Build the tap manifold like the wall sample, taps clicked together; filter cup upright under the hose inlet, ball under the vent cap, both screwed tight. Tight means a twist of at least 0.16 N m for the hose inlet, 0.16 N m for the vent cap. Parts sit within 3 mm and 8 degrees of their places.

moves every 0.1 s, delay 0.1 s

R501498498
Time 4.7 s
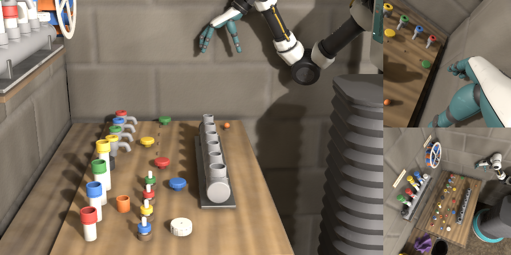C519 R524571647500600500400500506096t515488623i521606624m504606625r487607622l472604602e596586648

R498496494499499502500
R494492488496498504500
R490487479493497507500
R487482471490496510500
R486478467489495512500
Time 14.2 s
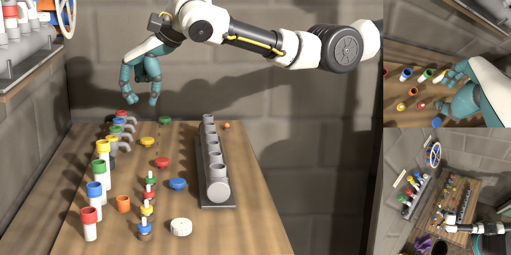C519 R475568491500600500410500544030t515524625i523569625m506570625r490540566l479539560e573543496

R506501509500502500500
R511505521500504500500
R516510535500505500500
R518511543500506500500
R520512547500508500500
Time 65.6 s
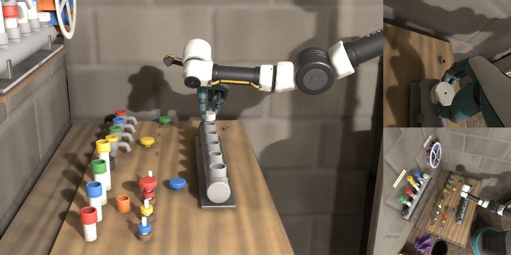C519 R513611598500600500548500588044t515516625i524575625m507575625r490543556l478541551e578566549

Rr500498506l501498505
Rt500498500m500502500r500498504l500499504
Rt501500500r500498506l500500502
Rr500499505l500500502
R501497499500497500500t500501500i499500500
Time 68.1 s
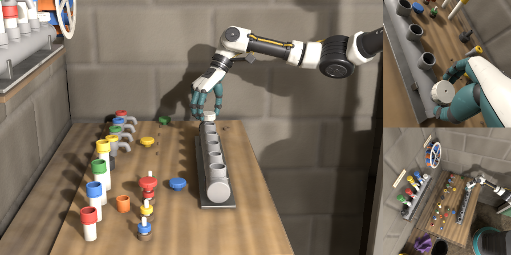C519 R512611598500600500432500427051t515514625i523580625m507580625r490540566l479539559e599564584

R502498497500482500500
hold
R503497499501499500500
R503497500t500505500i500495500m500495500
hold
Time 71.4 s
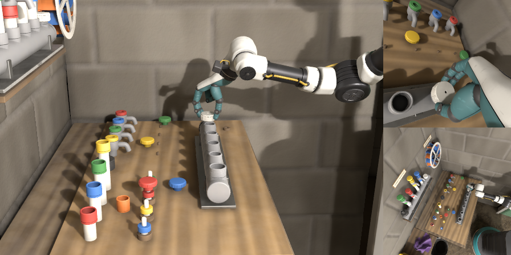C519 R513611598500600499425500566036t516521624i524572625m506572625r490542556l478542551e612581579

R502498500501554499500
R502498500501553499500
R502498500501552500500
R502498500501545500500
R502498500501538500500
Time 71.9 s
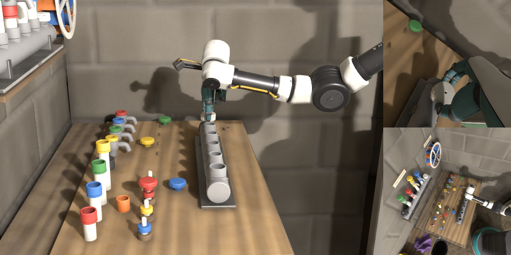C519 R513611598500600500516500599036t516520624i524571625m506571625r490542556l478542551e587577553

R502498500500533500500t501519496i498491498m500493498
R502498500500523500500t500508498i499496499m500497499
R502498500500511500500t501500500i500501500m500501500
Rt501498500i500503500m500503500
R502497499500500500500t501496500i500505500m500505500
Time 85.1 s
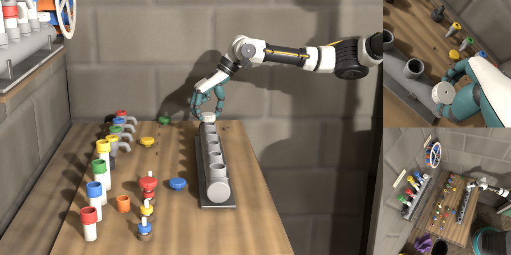C519 R512612597500600499402500479035t511521624i524571625m507572625r490542556l478542551e615568592

R502497500501511500500
R501497500500508500500
R501497500500507500500t509527492i498487497
R502497500500506500500
R502497500501506500500
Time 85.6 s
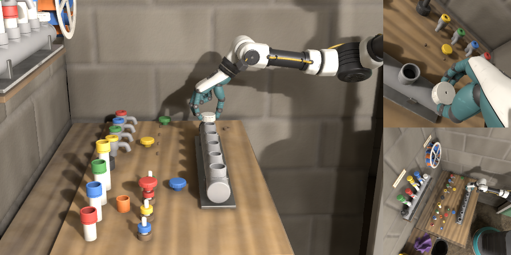C519 R512612597500600499400500497035t512521624i524571625m506572625r490542556l478542551e617570591

R501497500500506500500
R501497500500507500500t510527492
R501497500500507500500
R502497500501507500500
R501498499500500500500
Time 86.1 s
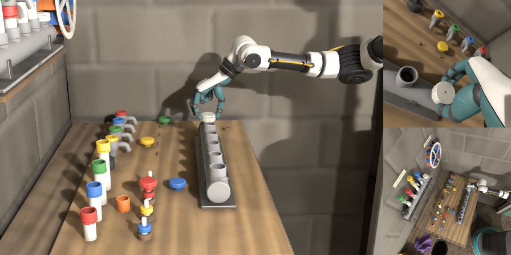C519 R512612597500600500400500507035t512521624i525571625m507572625r490542556l478542551e617572591

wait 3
Rt511528492i497486496
Rt510524494i498488497m499488496
Rt504510498i499495499m500495498
R500498499501501500500t500499500i500501500m500501500
Rt500497500i500503500m500503500
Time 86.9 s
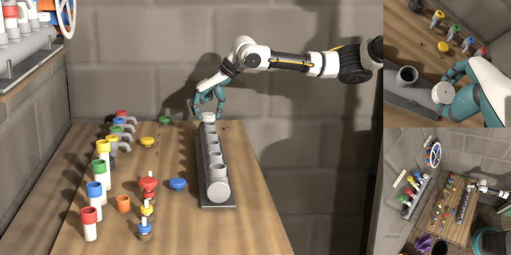C519 R512612597500600500400500504037t512519624i525571625m506572625r490542556l478542551e617572591

Rt500496500i500505500m500505500
Rt502492500i500510500m500510500r500500503l500499503
Rt502493500i499508500m500507500r500499504
Rt502496500r501497504l501498506
Rt501500500r500499505l500499503
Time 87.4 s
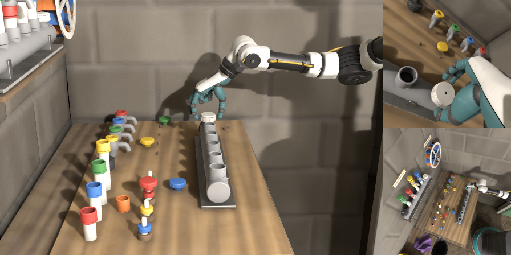C519 R512612597500600500400500504055t514511624i524582625m506582625r490541560l478540554e617572590

Rt501501500r500499505l500500503
Rt501500500i500501500m500501500r500501503l500500502
R501497499r500500502
R501494499t500504500i500496500m500496500r500500502l501499502
R501486497500501500500t500505500i500495500m500495500l501499502
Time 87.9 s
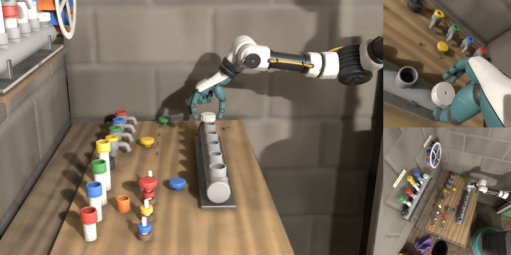C519 R512611597500600500400500505056t515511624i524582625m506582625r490540565l478540558e617572590

R502478493500503500500t500505500i500495500m500495500
R505477478500508500500t500501500i500499500m500499500
R508483460500514499500t500509499i500496499m500496499r500500499l500500499
R510488448500518499500t500502500i500498500m500498500r500500499l500501500
R510489445500520500500t501512499i499493500m500494499r500500498l500500499
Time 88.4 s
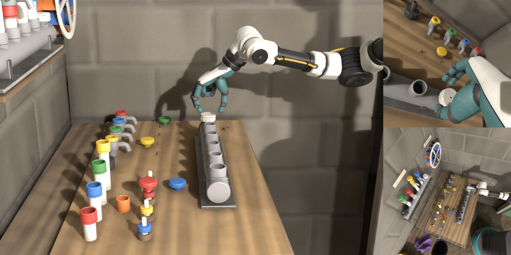C519 R515603584500600500402500522039t515520624i524575625m506575625r490540566l479539559e616577586

R510490444500520500500t500498501i500500501m500500501r500500501l500500501
R511491443500521500500i500501500r500500501
R511491443501520500500
R511491442501520499500m500501500
R511490442500519499500
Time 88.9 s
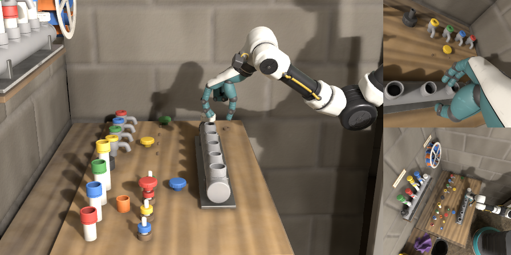C519 R520599555499600500417499555041t515519625i524575625m506575626r490540566l478539560e607596548

R511490444500518499500
R510492452500515499500
R508493463500512499500
R505496479500507500500
hold
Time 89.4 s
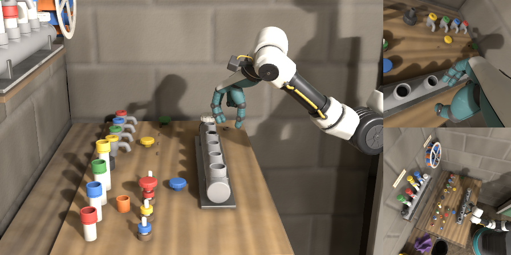C519 R524595535500600500432500574041t515519625i524575625m506575626r490540566l478539560e604596519

R501499499
hold
hold
hold
hold
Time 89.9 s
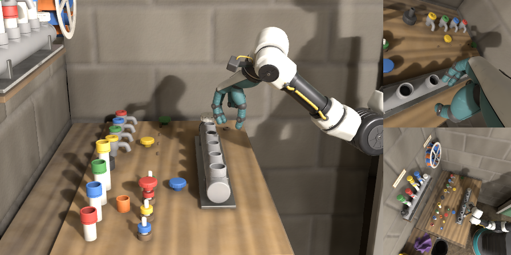C519 R524595534500600500433500574041t515519625i524575625m506575626r490540566l478539560e604596516

R500499499
hold
R500499500
hold
hold
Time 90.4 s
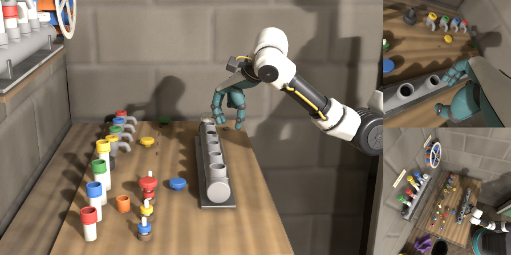C519 R523596534500600500433500574041t515519625i524575625m506575626r490540566l478539560e604595516

B502500501
B508500506
B517500514
B527500523
B536500530
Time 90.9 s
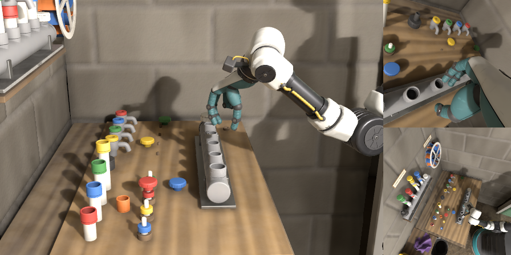C519 R517595528499600500430500572041t515519625i524575625m506575626r490540566l478539560e597595513

B542500535
B544500537
B545500537
B541500535
B536500530
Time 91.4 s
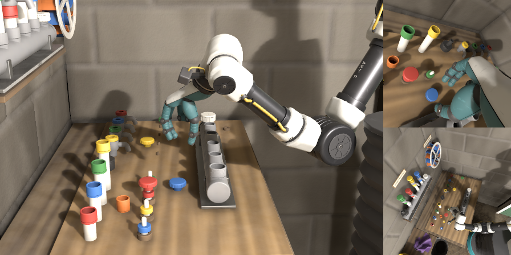C519 R490596503500600500422500562041t515519625i524575625m506575626r490540566l478539560e572595499

B529500524
B519500516
B509500508
hold
hold
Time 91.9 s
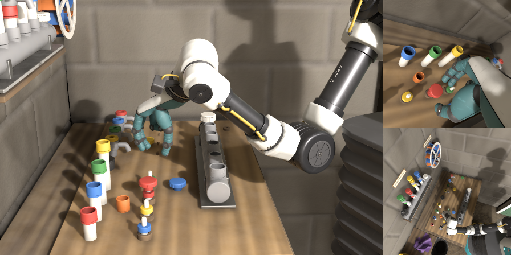C519 R480596492500600500419500558041t515519625i524575625m506575626r490540566l478539560e563596493

hold
hold
hold
hold
hold
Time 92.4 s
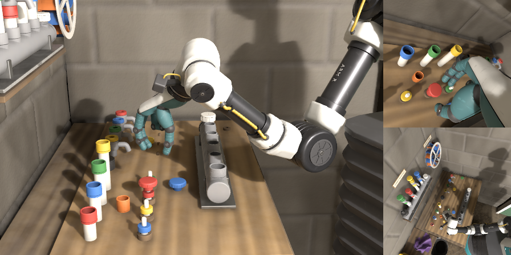C519 R481596493500600500419500558041t515519625i524575625m506575626r490540566l478539560e563595493

hold
hold
hold
R498503499500503500500t500492500i500508500m500508500
R494508500500507500500t500499500i501500500m500501500
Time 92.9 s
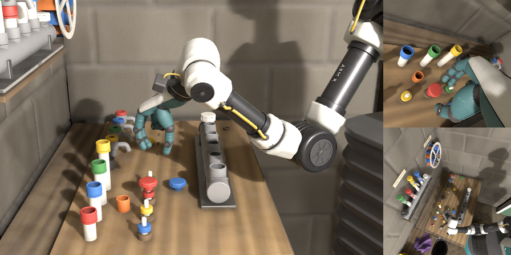C519 R481596493500600500419500559044t515517625i524577625m506577626r490540566l478539560e563595493

R489514500500512500500t500501500i500498500m500499500
R485518501500514500500i500496500
R483521501500516500500
R483523501500517501500m500499500
R482523500501517501500
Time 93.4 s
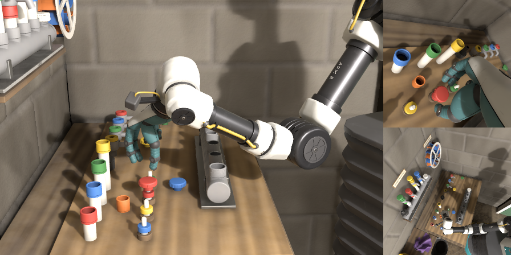C519 R473607493500600500437501577042t515518625i524575625m506576626r490540566l478539560e559593492

R482524500501517500500
R482524500500516500500
R483524500500515500500
R486519500500512501500
R490513499500509501500
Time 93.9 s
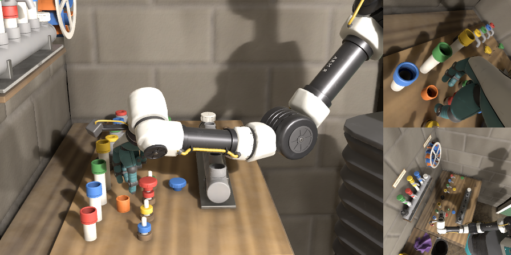C519 R463619494501600500460500592042t515518625i524575625m506575626r490540566l478539560e550585490

R495506499
hold
hold
R502498500500500500500
R502499500
R501503500
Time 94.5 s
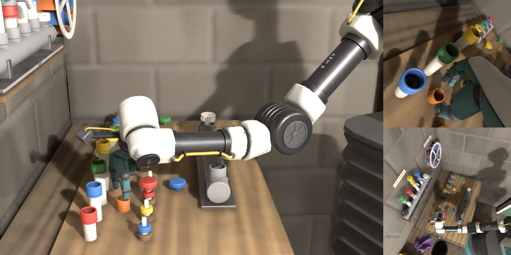C519 R462622494500600500464500593042t515518625i524575625m506575626r490540566l478539560e549584490

R501507500
R502511501
R502511500t500507500i500494500m500494500
R501508500t500513500i500488500m500488500
R501504499t500513500i500488500m500487500
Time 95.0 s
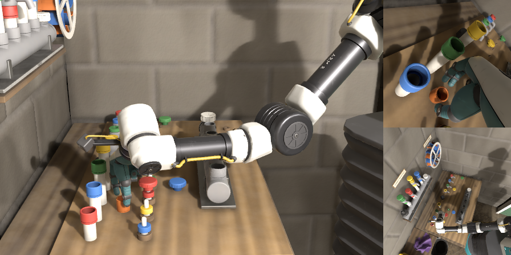C519 R462626494500600500464500593040t515519625i524574625m506574626r490540566l478539560e549584490

Rt500511500i500488500m500489500
Rt500504498i499499499m500499498r500500499l500500499
Rt501509496i499499498m500499497r500500497l501500497
Rt502513495i498498498m500498497
Ri499496499r500500497l501501497
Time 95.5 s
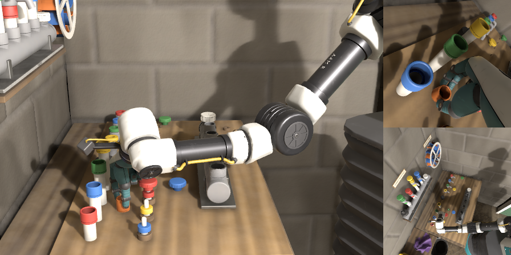C519 R462627494500600500464500593024t515527625i524566625m506566625r490540565l478539559e549584490

Rt501510498i499494499m500494499r500500497l501500497
R501497500i499493498r500500497
R501495500r500500497l500500498
R501492500
R503488499500497501500i499495499r500501497l500500498
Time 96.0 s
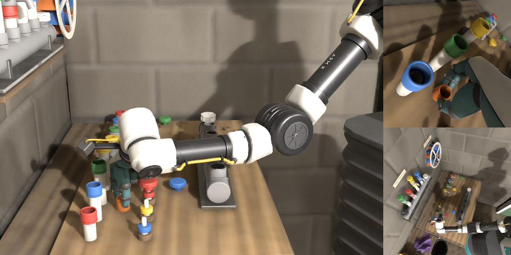C519 R462627494500600500464500593023t515528624i524566625m507565625r490540560l479540554e549584490

R505484498500494501500
R510481495500489500500l500501498
R514478493500486500500
R518479493500484500500r499501499
R518480493500483500500
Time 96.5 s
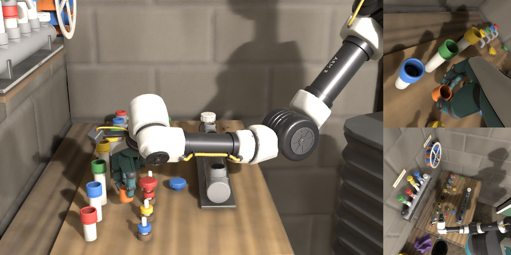C519 R466619492500600500449500586023t515528624i524566625m507566625r490541557l478541552e556590491

R518481493500483500500r500501499l500501499
R518482493500483500500
R518485493500484500500
R517488493500485500500r499502499
R514492494500488500500
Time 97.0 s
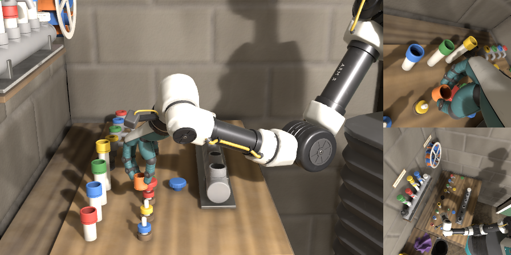C519 R475611489500600500426500567023t515528624i523566625m507566625r490542556l478542551e565596491

R511495495500490500500
R507497497
hold
hold
hold
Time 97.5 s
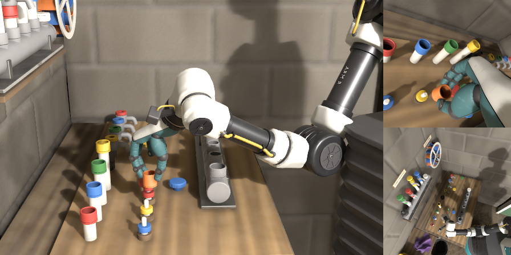C519 R478609487500600500419500558023t515528624i523566625m507566625r489543556l478542551e567597491

R501496499
R501489499e499490501
R501481499e500481501
R501477499e501476502
R502485500e501482502
hold
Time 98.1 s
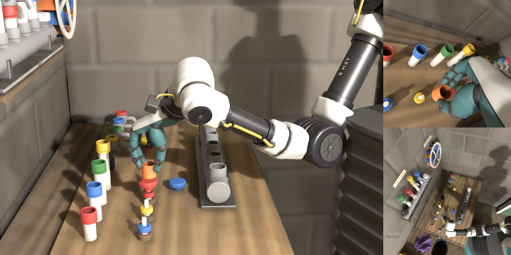C519 R478602487500600500419500558023t515528624i523566625m507566625r489543556l478542551e568589491

hold
hold
hold
hold
R509497503500496500500
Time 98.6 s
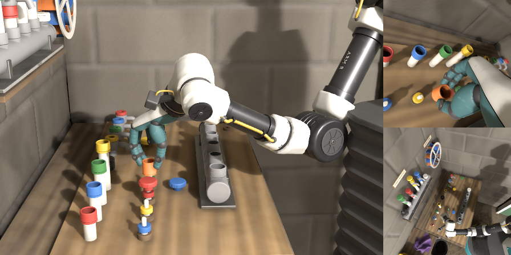C519 R478602487500600500419500558023t515528624i523566625m507566625r489543556l478542551e568589491

R518496507500492500500
R528496511500487500500
R533496514500484500500
R537496516500482500500
R538496516500482500500
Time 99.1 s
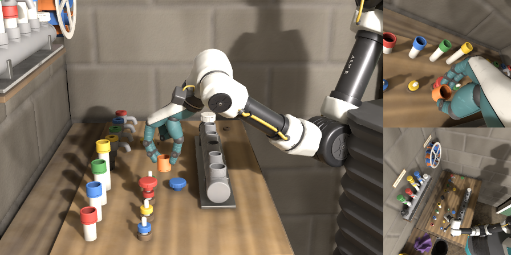C519 R489601492500600500409500541023t515528624i523566625m507566625r489543556l478542551e579596499

R538497515500482500500
R538499515500482500500
R536500516500482500500
R534502515500483500500
R527502512500486499500
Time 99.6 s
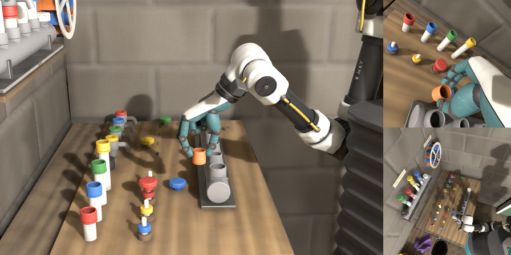C519 R508601501499600500400499510023t515528624i523566625m507566625r489543556l478542551e595601518

R520503508500490499500
R510501503
R504500499500498500500
hold
hold
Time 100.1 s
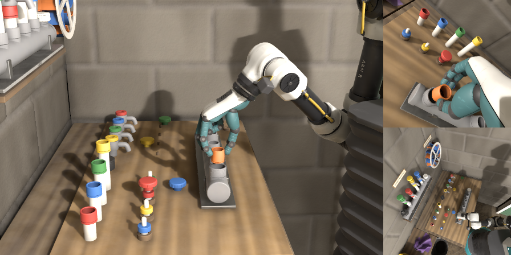C519 R515602504500600500400500497023t515528624i523566625m507566625r489543556l478542551e600600528

hold
hold
R499499500
hold
hold
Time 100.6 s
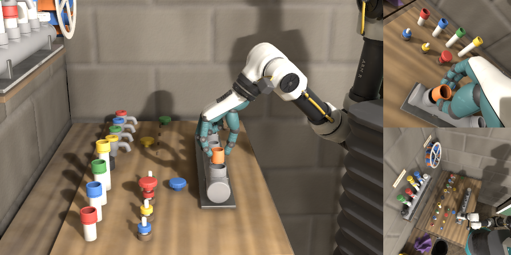C519 R515602504500600500400500497023t515528624i523566625m507566625r489543556l478542551e600600529

hold
R501500498501500501500
R501501499502500502500t502511498i500495499m499495498
R502503499503500502500
R501504499
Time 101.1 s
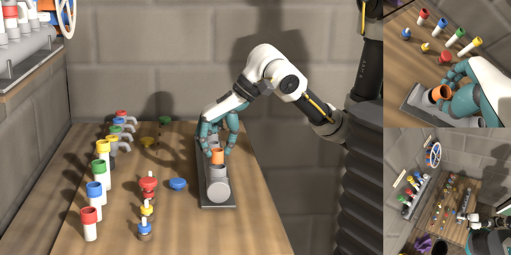C519 R515603504498600501400498497023t515528624i524567625m506566625r489543556l478542551e602600526

R501504499
R500504499
R500505499
R500505499
R501505499
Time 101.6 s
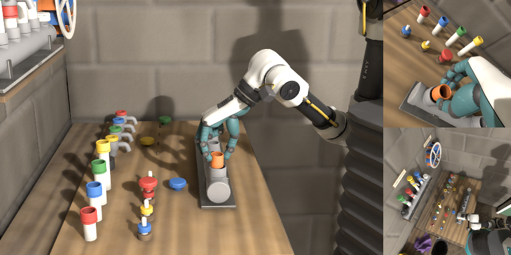C519 R515606504498600503400498497022t516528625i524566625m506565625r489543556l478542551e604600526

R500498499
hold
hold
R500498498
Rt500511497
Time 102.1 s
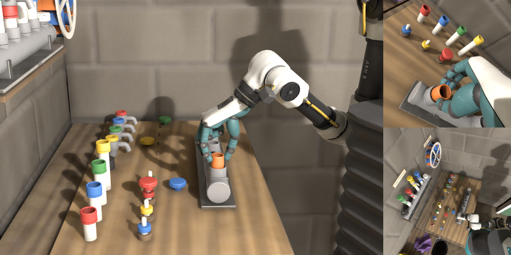C519 R515606504498600503400498497022t516528625i524566625m506565625r489543556l478542551e604600526

hold
R500500499
R500501499
R500503499499501500500
R500505499
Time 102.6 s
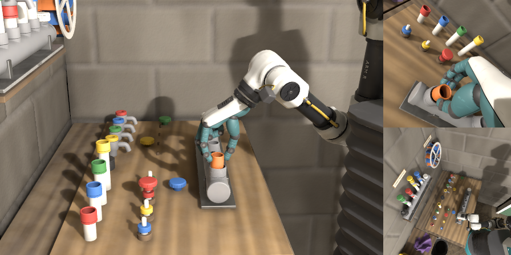C519 R515606504498600502400498497022t515528625i524566625m506565625r489543556l478542551e604600526

R499506499500500500500
R499505499
R500504499
R500502499
hold
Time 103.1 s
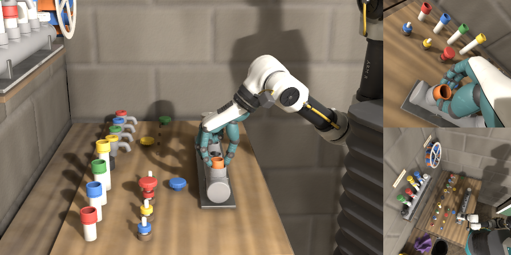C519 R515609504498600502400498498022t515528625i524566625m506565625r489543556l478542551e606600527

hold
Rt500510498m500497499
Rt500504499i499498499m500498499
Rt500499500i500501500m500501500
Rt500498500i500503500m500503500
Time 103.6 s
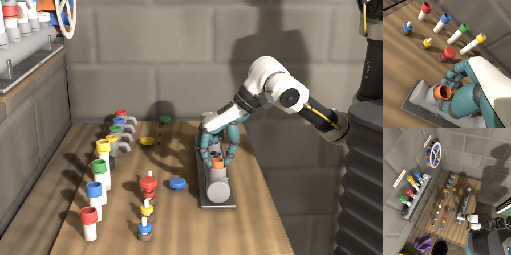C519 R515609504498600502400498498023t515527625i524566625m506565625r489543556l478542551e606600527

Rt500496500i500505500m500505500
Ri500504500
Ri500502500r500499502l500499501
Rr500498504l500499504
Rt501498500i500501500m500502500r501496505l501497504
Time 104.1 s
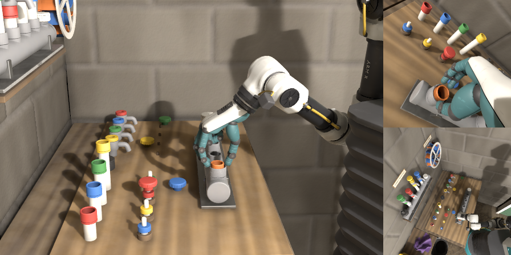C519 R515609504498600502400498498032t514523625i524571625m506570625r490543557l478541551e606600527

Rm501502500r500499506l501499505
Rr500500504
Rt500499500r500501503l500500503
Rt500498500i499502500m500502500r500500502
R500497498r500500502l500500502
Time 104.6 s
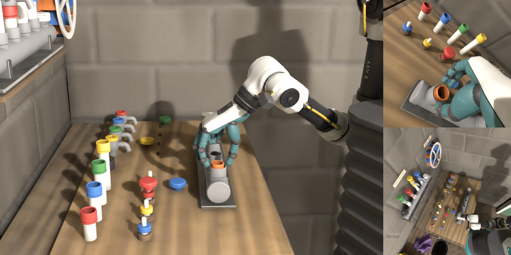C519 R515609504498600502400498498036t515521625i524572625m507573625r490541564l478539558e606600527

R500496499t500498500m500502500
R497490502t500487500i500513500m500513500r500499501l501500501
R492484506t500487500m500513500
R481485513
R470492520500499500500
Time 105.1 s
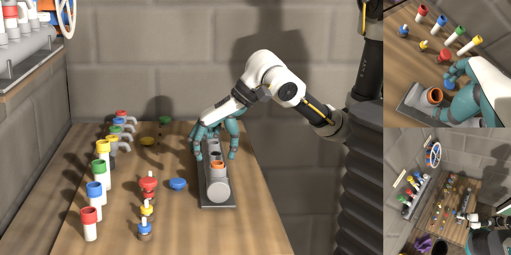C519 R513605506498600502400498498060t515509625i524585625m506585625r490540566l479539559e602600530

R462498525
R457500526499499499500
R452501526499499500500
R451501525499498500500
R450502525
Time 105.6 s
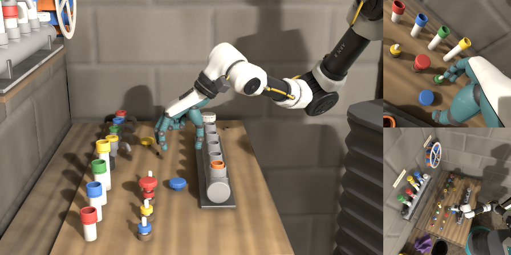C519 R489605521499600501400499495064t515507625i524586625m506587625r490540566l479539559e579581562

R449503524
R449505524500499501500
R450507523500498501500
R451509524500498500500
R452511525500498500500
